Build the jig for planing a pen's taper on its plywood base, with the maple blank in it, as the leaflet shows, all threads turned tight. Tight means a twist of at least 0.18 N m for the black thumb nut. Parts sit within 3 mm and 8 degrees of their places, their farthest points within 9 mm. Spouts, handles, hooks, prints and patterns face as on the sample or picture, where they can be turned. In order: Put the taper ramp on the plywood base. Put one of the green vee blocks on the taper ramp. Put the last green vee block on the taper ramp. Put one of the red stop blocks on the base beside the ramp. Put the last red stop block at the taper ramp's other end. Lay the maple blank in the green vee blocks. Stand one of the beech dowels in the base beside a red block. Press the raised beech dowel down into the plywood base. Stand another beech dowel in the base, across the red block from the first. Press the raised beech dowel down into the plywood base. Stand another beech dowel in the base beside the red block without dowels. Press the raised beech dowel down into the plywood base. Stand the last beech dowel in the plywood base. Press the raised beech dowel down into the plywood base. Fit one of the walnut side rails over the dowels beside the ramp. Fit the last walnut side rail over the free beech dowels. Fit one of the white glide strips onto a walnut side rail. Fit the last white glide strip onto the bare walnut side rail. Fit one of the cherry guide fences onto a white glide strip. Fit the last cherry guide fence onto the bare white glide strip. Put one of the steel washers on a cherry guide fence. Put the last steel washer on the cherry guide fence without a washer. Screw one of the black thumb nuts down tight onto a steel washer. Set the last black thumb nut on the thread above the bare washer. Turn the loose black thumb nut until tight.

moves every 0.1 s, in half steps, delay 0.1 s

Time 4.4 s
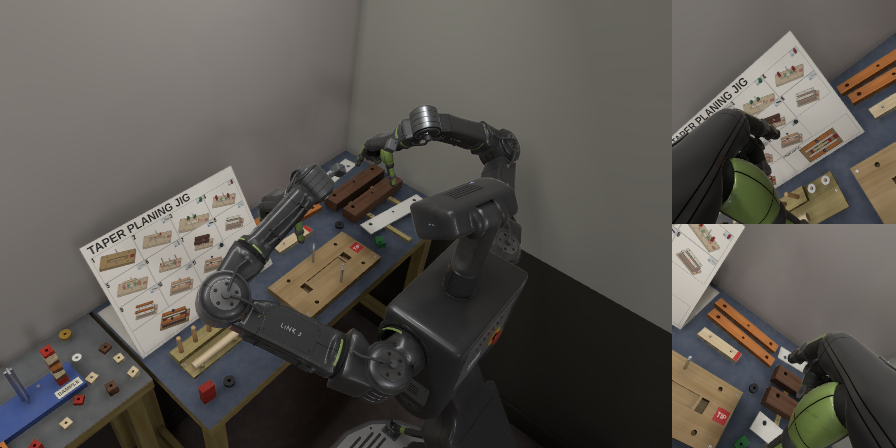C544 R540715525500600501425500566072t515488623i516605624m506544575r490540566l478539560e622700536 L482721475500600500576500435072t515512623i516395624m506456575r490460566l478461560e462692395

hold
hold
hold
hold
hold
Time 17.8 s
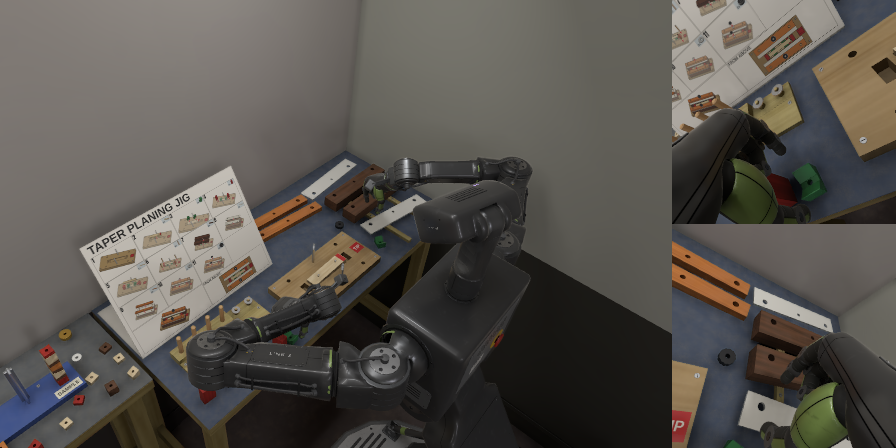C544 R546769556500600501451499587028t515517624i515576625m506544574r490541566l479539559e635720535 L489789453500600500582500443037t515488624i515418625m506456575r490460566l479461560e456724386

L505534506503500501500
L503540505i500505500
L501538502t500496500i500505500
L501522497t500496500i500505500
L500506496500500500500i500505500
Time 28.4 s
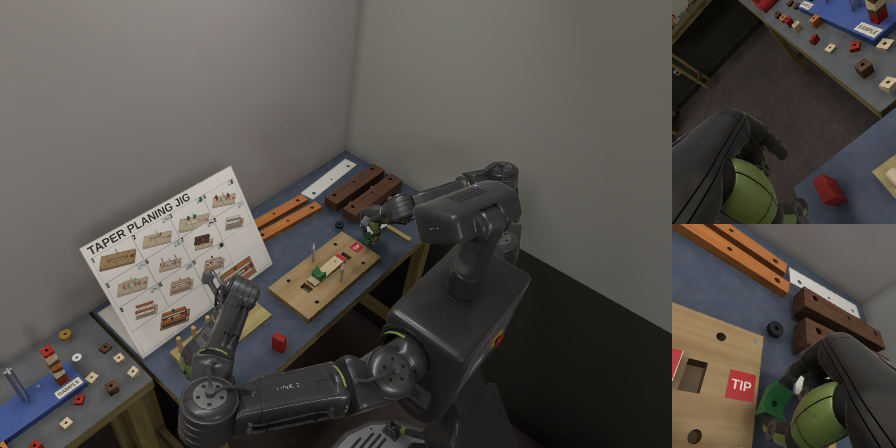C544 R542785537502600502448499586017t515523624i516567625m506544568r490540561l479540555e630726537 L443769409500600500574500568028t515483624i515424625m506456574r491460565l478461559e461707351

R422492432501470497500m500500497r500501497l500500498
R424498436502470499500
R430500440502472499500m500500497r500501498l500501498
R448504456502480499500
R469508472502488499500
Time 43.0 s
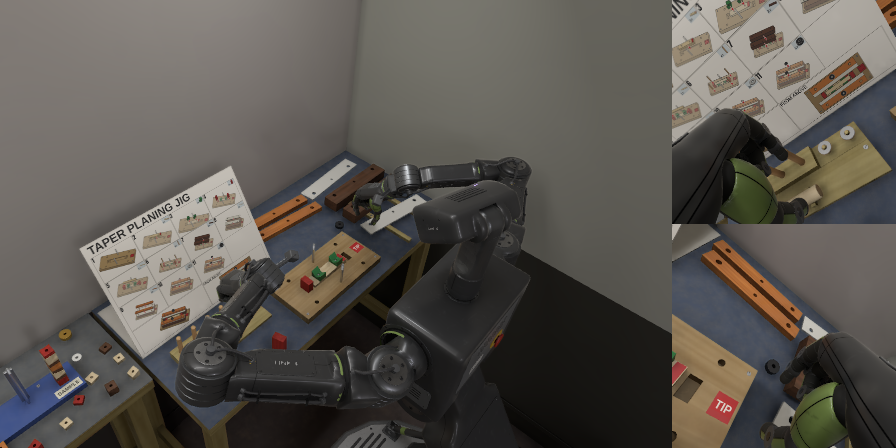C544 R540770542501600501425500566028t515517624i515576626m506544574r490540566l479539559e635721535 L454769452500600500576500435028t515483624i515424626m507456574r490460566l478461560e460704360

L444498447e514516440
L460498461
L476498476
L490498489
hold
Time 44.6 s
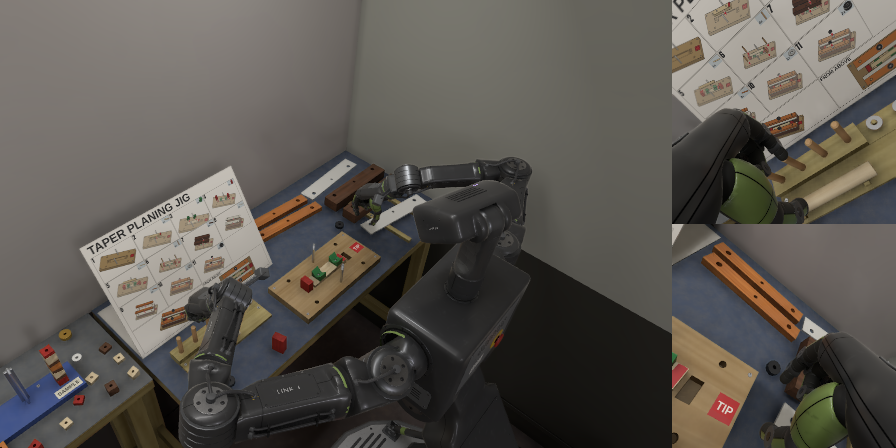C544 R539770542500600500425500566028t515517624i515576626m506544574r490540566l479539560e635721535 L443769441500600500576500435028t515483624i515424626m507456574r490460566l478461560e462707349

R471492461477502513500e488494503 Le500500500
R463490449471502518500e486492504
R456484439465502521500e483496506
R451476428457504522500e481498507
R448468421447504524500e478498506 L502498499
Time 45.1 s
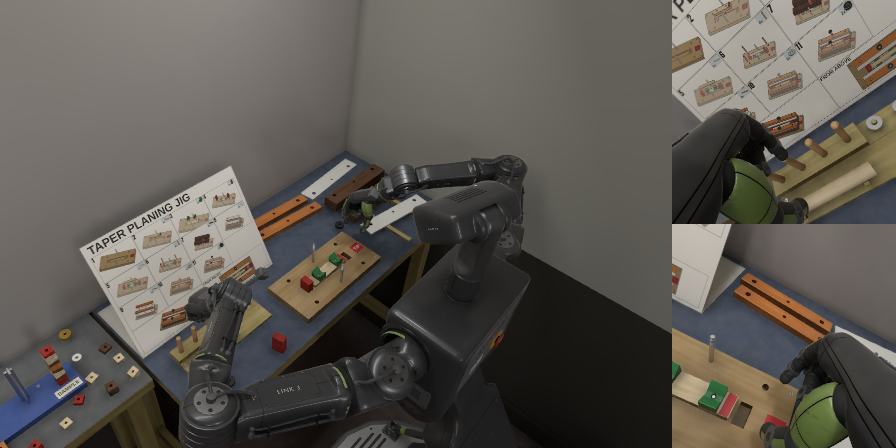C544 R528767527484595473425506566028t515517624i515576626m506544574r490540566l479539560e630720537 L443769441500600500576500435028t515483624i515424626m507456574r490460566l478461560e462707349

R444456413441506525500e477494506
R443444410434510524500e473496508
R444430409427512523500e468496506
R444416413417512521500e470496507
R446404422410514520500e468494506
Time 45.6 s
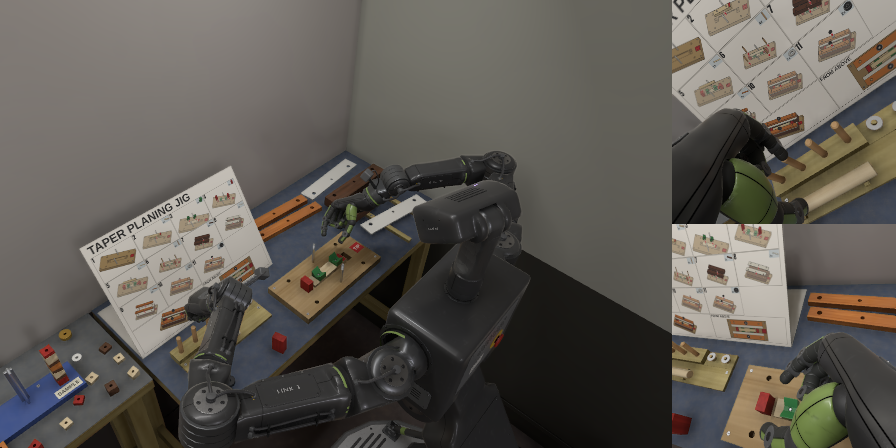C544 R511751501461556427427530561028t515517624i515576626m506544574r490540566l479539560e622718539 L443769441500600500576500435028t515483624i515424626m507456574r490460566l478461560e462707349

R446394432406518515500e466496507
R449386447399518510500e456496505
R452384467392518506500e458496504
R451388490388522501500
R451400509384522497500
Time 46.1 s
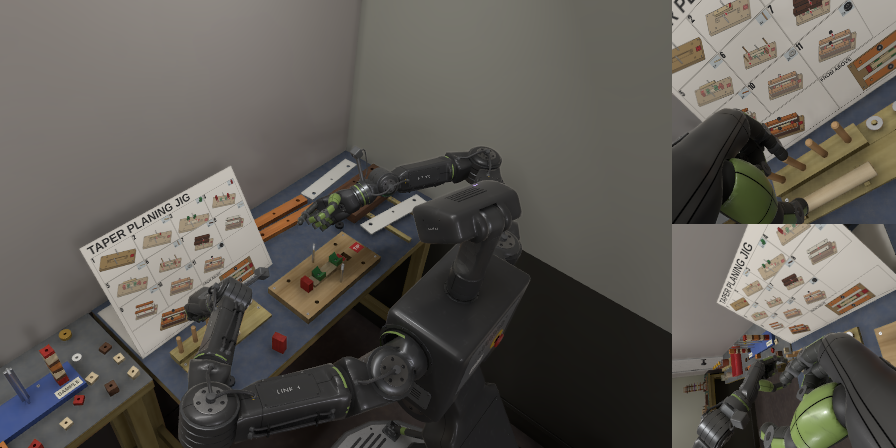C544 R495718486444472422430567525028t515517624i515576626m506544574r490540566l479539560e611716540 L443769441500600500576500435028t515483624i515424626m507456574r490460566l478461560e462706349

R451412527382522493500
R452432544381524491500
R454456557382526489500
R457486564383526486500
R462510566384528483500e453496493
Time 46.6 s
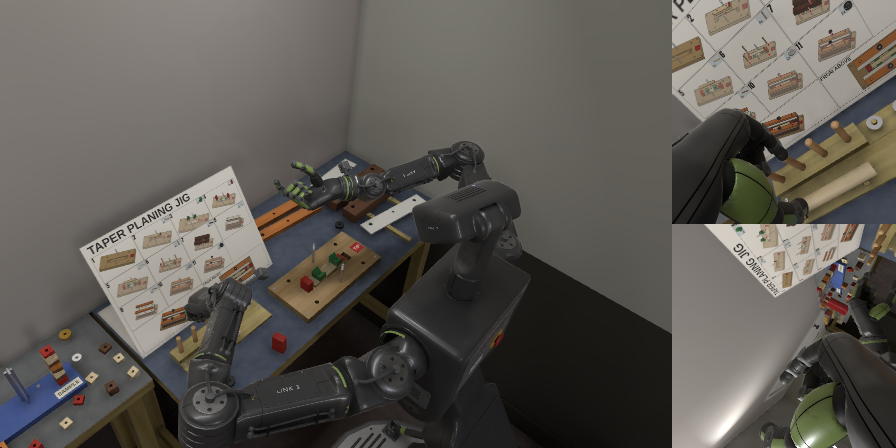C544 R480697500430429502434564459028t515517624i515576626m506544574r490540566l479539560e598713540 L443769441500600500576500435028t515483624i515424626m507456574r490460566l478461560e462706349

R470532564386532482500e451488490
R479548558392536482500e453486489
R489560552397538482500e457486489
R499566540400540485500e462486489
R505568531404542487500e464486488
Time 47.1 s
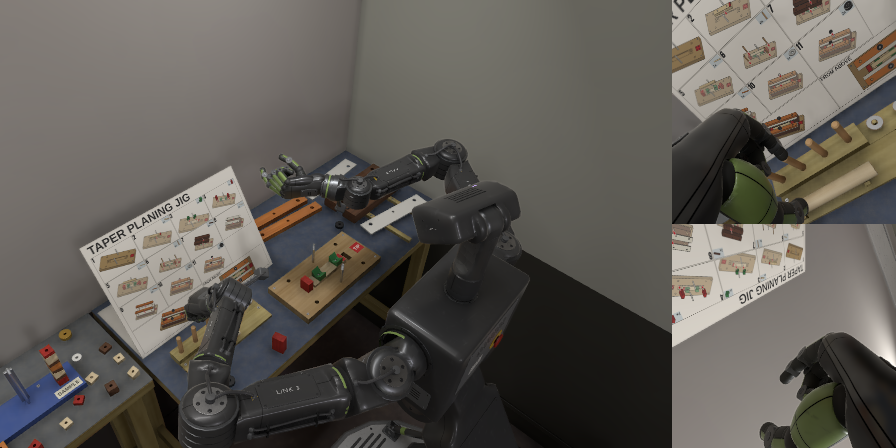C544 R474710518434478572425521437028t515517624i515576626m506544574r490540566l479539560e588711537 L443769441500600500576500435028t515483624i515424626m507456574r490460566l478461560e462707349

R511562519409544489500e465484487
R516550510414544491500e466482485
R515542500420544493500e472484487
R514532491423542496500e474486488
R515522484427542499500e479482488
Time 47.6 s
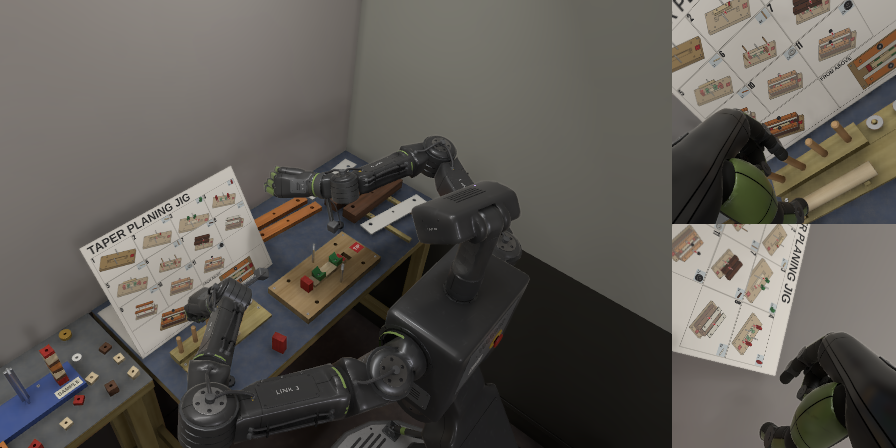C544 R477729523469553579405487471028t515517624i515576626m506544574r490540566l479539560e579706534 L443769441500600500576500435028t515483624i515424626m507456574r490460566l478461560e462707349

R513514481434542500500e482484489
R511508477438540500500e482488489
R510500473445536499500e484488490
R510496473449532499500e487488491
R508494474455530499500e489488492
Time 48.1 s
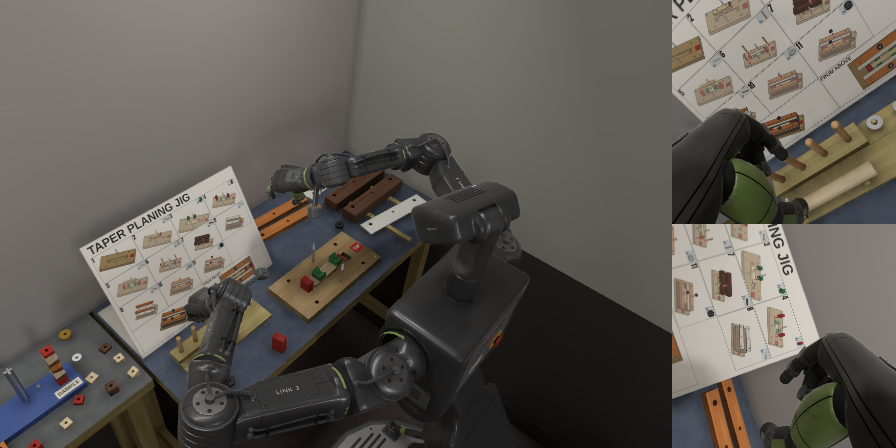C544 R480735516493592540403484520028t515517624i515576626m506544574r490540566l479539560e574702531 L443769441500600500576500435028t515483624i515424626m507456574r490460566l478461560e462707349

R507492477462528500500e488494492
R505490478469522499500e490494493
R507492481475518498500e493494494
R506492484481514498500e494498496
R504492489487510500500e494498496
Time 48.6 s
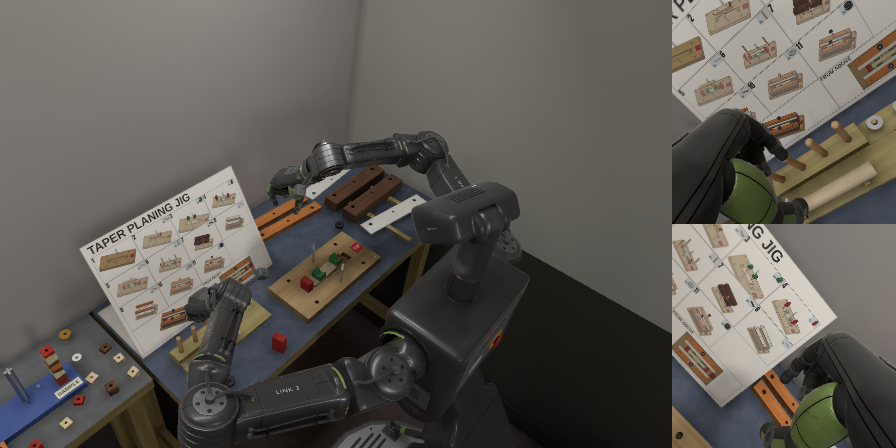C544 R482734508499600507411496546028t515517624i515576626m506544574r490540566l479539560e572700529 L443769441500600500576500435028t515483624i515424626m507456574r490460566l478461560e462707349

hold
R504498498497502499500
R504498500
hold
hold
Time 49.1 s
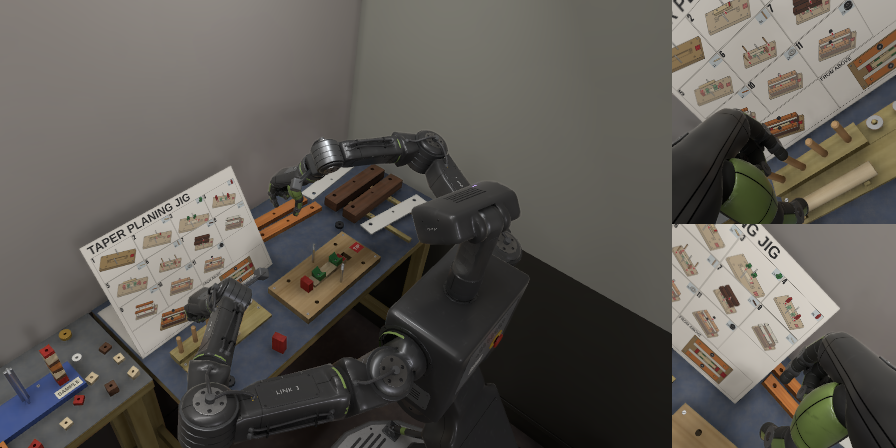C544 R482733507500600500414500550028t515517624i515576626m506544574r490540566l479539560e571699529 L443769441500600500576500435028t515483624i515424626m507456574r490460566l478461560e462707349

hold
hold
R505498502
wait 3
R503498479t501494500i500506499
R503498454
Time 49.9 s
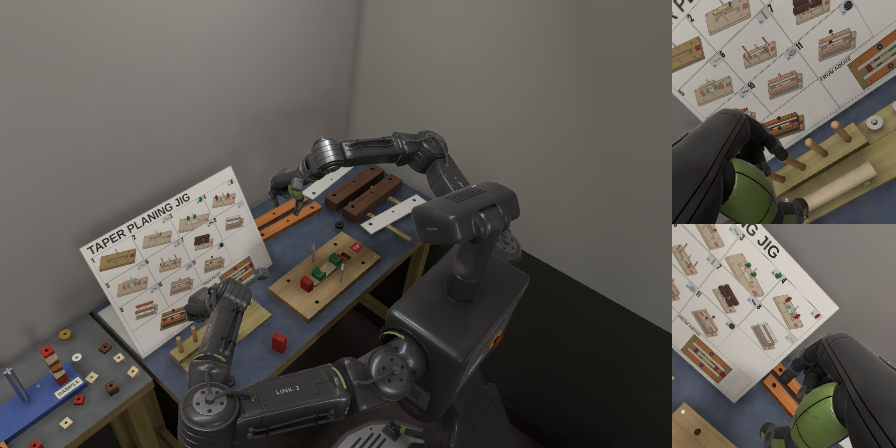C544 R482733505500600500414501550029t515516624i515577626m506544574r490540566l479539560e571699528 L443769441500600500576500435028t515483624i515424626m507456574r490460566l478461560e462707349

R502498428501498502500t500495500
R503498408i500502500
R503498397
R504498395e451478457
R503506397e451480452
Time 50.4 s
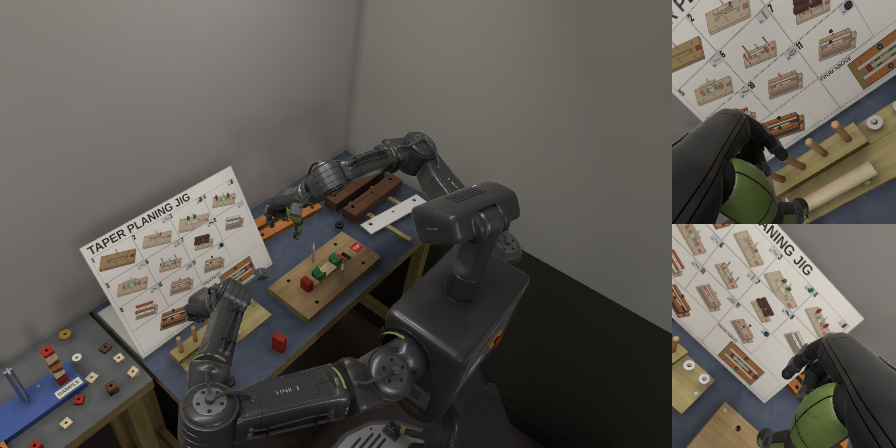C544 R482733480499600500413499550037t515511624i515582625m506544574r490540566l479539560e561695520 L443769441500600500576500435028t515483624i515424626m507456574r490460566l478461560e462707349

R504520399500500500500
R503548417
R503572435
R503588450
R504594461501500502500
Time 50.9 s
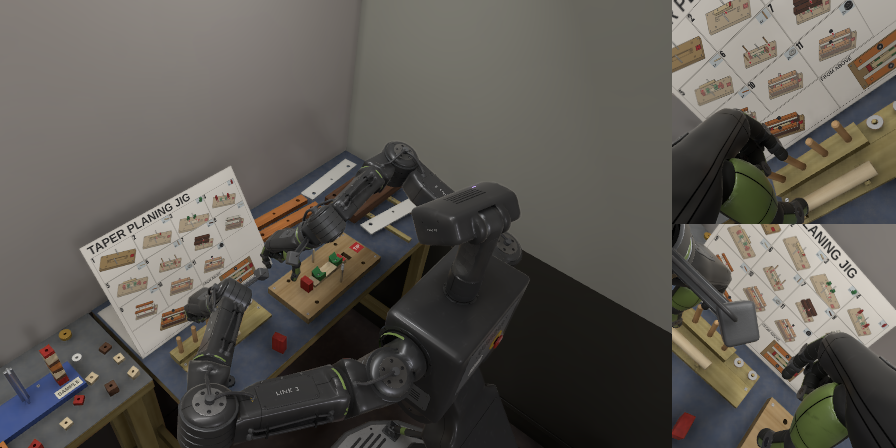C544 R482748458499600500413499550037t515511624i515582625m506544574r490540566l479539560e549700510 L443769441500600500576500435028t515483624i515424626m507456574r490460566l478461560e462707349

R503598463e467546476
R503596463e467564476
R503592463e471594480
R505588467e477612480 Le500502500
R504568476e491598485
